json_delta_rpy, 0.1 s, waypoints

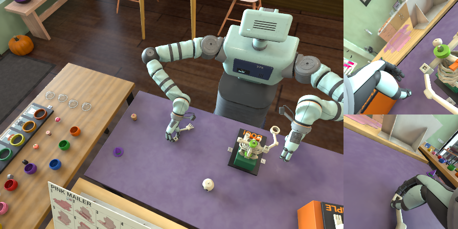R 549 -256 14, 14 24 -96, 87 -49 0, 15, tips 13 23 106, 19 50 104, 4 50 103. L 545 219 223, 0 0 -100, -100 0 0, 31, tips 12 -17 105, 18 -61 105, 4 -61 105. Base. Camera 1065 35 1098, -49 -28 -82, -40 91 -7

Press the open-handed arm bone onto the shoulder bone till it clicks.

{"right": {"position": {"x": 0.0, "y": 1.4, "z": 3.1}, "rotation": {"roll": 0.3, "pitch": 0.1, "yaw": -0.1}, "grip": 0.00, "thumb": {"thumb_x": 0.6, "thumb_y": 17.9, "thumb_z": -4.6}, "index": {"index_x": -1.0, "index_y": -9.8, "index_z": -3.9}, "middle": {"middle_x": 0.3, "middle_y": -7.4, "middle_z": -3.4}}, "left": {"position": {"x": 0.3, "y": -1.6, "z": 0.7}, "rotation": {"roll": 0.0, "pitch": -0.2, "yaw": -1.0}, "grip": 0.42, "thumb": {"thumb_x": -0.1, "thumb_y": 1.9, "thumb_z": 0.0}, "index": {"index_x": -0.5, "index_y": -2.5, "index_z": 0.5}, "middle": {"middle_x": 0.0, "middle_y": -2.5, "middle_z": 0.0}}, "base": {"forward": -0.2, "left": -0.1, "turn_left": 0.0}}
